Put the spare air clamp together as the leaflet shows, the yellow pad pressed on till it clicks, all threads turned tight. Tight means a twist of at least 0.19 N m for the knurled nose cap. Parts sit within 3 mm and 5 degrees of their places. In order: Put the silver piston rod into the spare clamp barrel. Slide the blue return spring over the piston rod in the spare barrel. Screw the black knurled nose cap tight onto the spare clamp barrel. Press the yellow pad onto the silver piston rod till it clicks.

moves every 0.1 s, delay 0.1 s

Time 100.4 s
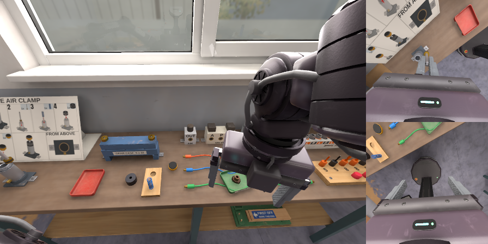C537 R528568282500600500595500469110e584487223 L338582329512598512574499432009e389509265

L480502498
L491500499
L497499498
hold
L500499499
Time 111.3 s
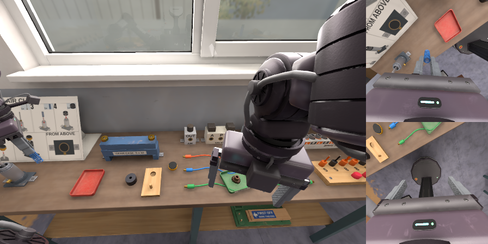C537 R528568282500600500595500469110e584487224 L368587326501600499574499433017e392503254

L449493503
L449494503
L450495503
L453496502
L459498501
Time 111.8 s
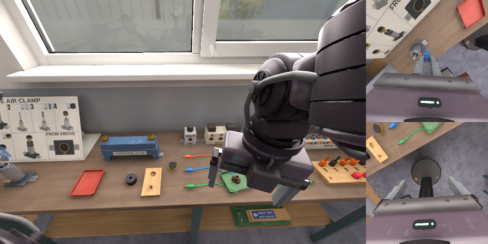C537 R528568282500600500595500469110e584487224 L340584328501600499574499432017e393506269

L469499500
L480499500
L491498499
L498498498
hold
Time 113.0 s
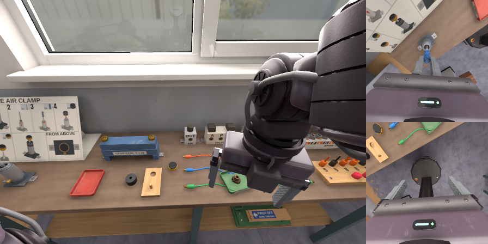C537 R528568281500600500595500469110e584487223 L328584329500600499574499433017e393513280

hold
L501505499
L500510499
L500511498
L500511498
L501515498
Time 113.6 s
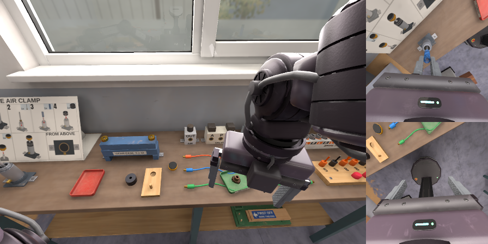C537 R528568281500600500595500469110e584487223 L328588329500600499574499433017e392515280

L502520498
L501524499
L501526499
L501527498
L501526498
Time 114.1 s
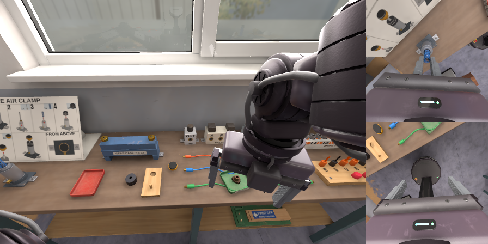C537 R528568281500600500595500469110e584487223 L328600329500600499574499433017e388519278

L501521499
L501516499501500500533
L501509498
hold
hold
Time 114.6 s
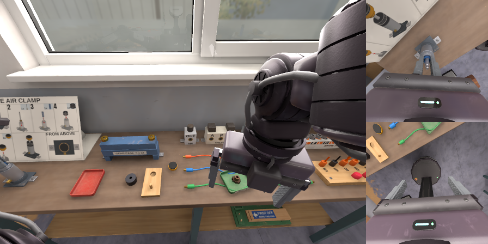C537 R528568281500600500595500469110e584487223 L328611329501600500574500433017e385524276

hold
hold
hold
hold
hold
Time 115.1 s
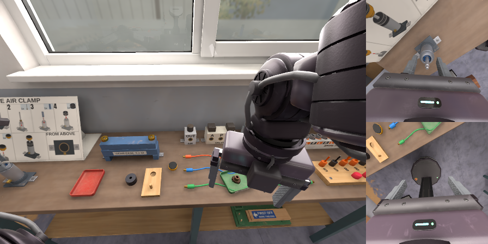C537 R528568281500600500595500469110e584487223 L328610329500600500574500433050e384524276

hold
hold
hold
L501498498
hold
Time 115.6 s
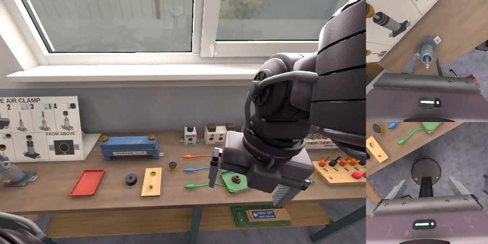C537 R528568281500600500595500469110e584487223 L328610329500600500574500433050e384524276

hold
hold
hold
hold
hold
L501497499
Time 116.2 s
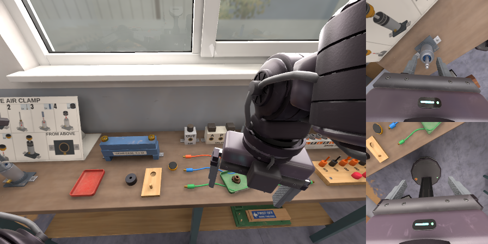C537 R528568281500600500595500469110e584487223 L328610329500600500574500433050e384524276

L501488499
L501477498
L504465498
L509459498500500500516
L526469498
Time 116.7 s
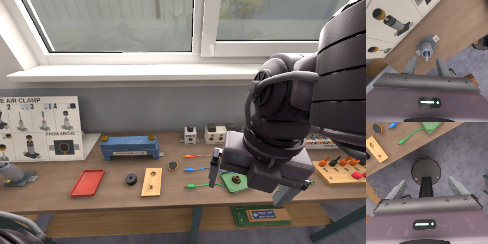C537 R528568281500600500595500469110e584487223 L328599329500600500574500433050e387519276

L544484497
L553495497e502481470
L555501497
L555505497
L555507498
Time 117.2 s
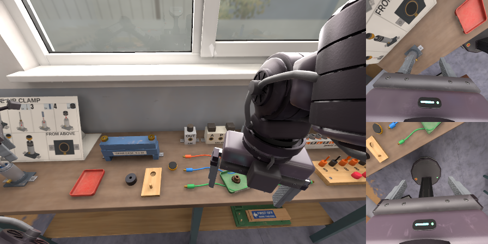C537 R528568281500600500595500469110e584487224 L353594328500600500574500433066e389508263

L554510499
L555511499
L555511498
L554511498
L554511499e497506506
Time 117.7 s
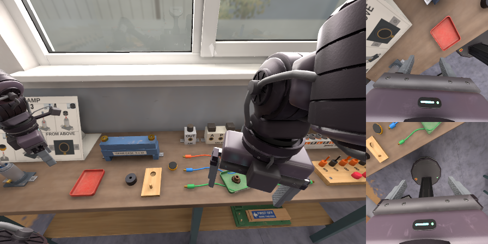C537 R528568282500600500595500469110e584487224 L383600328500600500574500433066e386510255

L554511499500500500500
L554511498
L554511498e504500519
L554511498e507497524
L555511498e506502528
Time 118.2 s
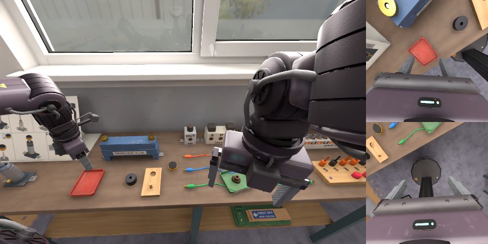C537 R528568282500600500595500469110e584487224 L412606327499600500574500433066e385513260

L554513499e507506532
L552515499e512504535
L548519499
L541522499
L526522499
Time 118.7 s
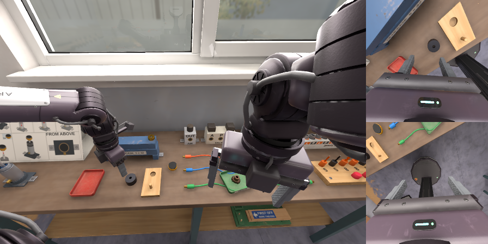C537 R527568281500600500595500469110e583487224 L440615327499600500574500433066e391514277

L512518499
L503509499
L500502499
hold
hold
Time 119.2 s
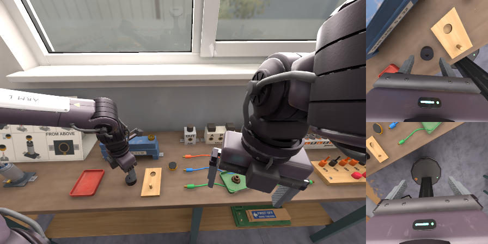C537 R527568281500600500595500469110e583487224 L444622327500600500574500433066e395515285

hold
hold
L500499500
hold
L500499499
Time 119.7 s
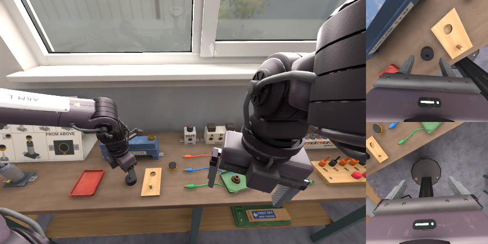C537 R527568281500600500595500469110e583487224 L444622327500600500574500433066e395515285

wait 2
L500508498
L500517498
L500522499
L501522499500501500500
L501515498
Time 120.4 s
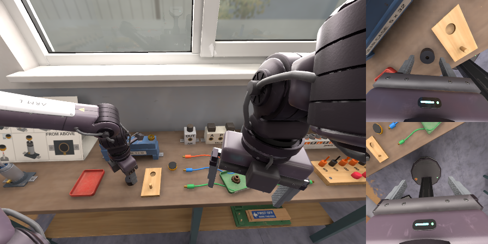C537 R527568281500600500595500469110e583487224 L444628327500600500574500433066e396517288

L501508498500500500460
L501503499500500500460
L501502499500500500460
L501500499501500500460
L500499499501500500460
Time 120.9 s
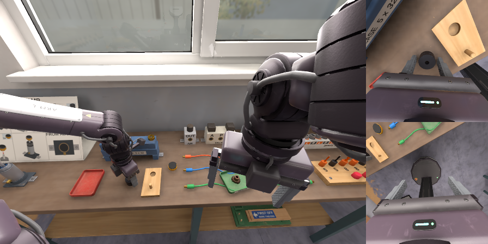C537 R527568281500600500595500469110e583487224 L444634327500600499574500432048e397519291

L500499499500500500490
L500499499500500500490
L501499499500500500490
hold
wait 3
L499489498
